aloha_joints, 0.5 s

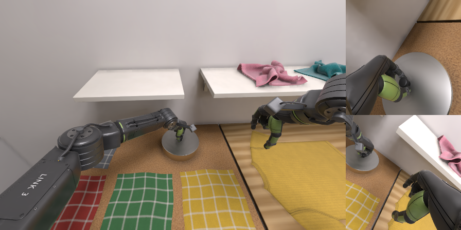R joints 72 74 -46 132 -107 91 -128, 403 -289 1103, 1 0 -100, 100 0 1, 42, tips 15 7 124, 15 86 126, 6 44 74, -10 40 66, -22 40 59. L joints 79 2 -99 53 69 -44 32, 620 -71 868, -3 0 -100, -87 50 3, 5, tips 15 -31 124, 16 -58 124, 7 -45 62, -10 -43 56, -22 -42 51. Torso joints 440. Base. Head -3 38. Camera 109 -7 1422, 79 -4 -62, -5 -100 0
[1.386, 0.029, -1.725, 0.924, 1.205, -0.769, 0.558, 0.06, 0.015, -0.031, 0.124, 0.016, -0.058, 0.124, 0.007, -0.045, 0.062, -0.010, -0.043, 0.056, -0.022, -0.042, 0.051, 1.255, 1.298, -0.803, 2.302, -1.860, 1.587, -2.233, 0.44, 0.015, 0.007, 0.124, 0.015, 0.086, 0.126, 0.006, 0.044, 0.074, -0.010, 0.040, 0.066, -0.022, 0.040, 0.059, 0.440, 0.000, 0.000, 0.000, -0.052, 0.663]

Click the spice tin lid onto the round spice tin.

[1.367, 0.016, -1.725, 0.893, 1.211, -0.757, 0.536, 0.00, 0.015, -0.041, 0.122, 0.018, -0.049, 0.121, 0.006, -0.045, 0.062, -0.010, -0.043, 0.056, -0.022, -0.042, 0.051, 1.254, 1.295, -0.805, 2.295, -1.863, 1.585, -2.237, 0.44, 0.015, 0.007, 0.124, 0.014, 0.087, 0.126, 0.006, 0.044, 0.074, -0.010, 0.040, 0.066, -0.021, 0.040, 0.059, 0.440, 0.000, 0.000, 0.000, -0.052, 0.664]
